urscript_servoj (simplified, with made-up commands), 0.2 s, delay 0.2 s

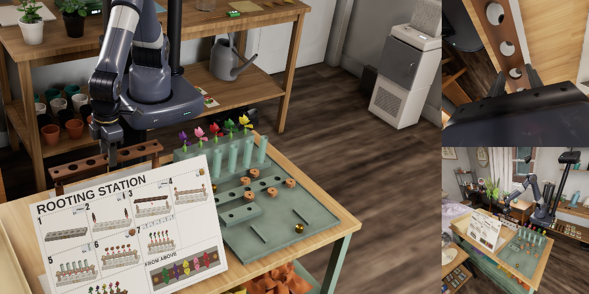R joints 40 37 87 0 57 49, 410 -294 127, 0 0 -100, 100 1 0, 45. Torso joints 477. Base. Camera 1536 -715 1019, -67 47 -58, 53 85 8
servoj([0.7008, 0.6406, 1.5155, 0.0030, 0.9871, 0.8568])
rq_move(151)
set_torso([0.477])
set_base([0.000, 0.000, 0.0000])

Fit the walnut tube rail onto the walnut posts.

servoj([0.6980, 0.6483, 1.5364, 0.0028, 0.9503, 0.8597])
rq_move(173)
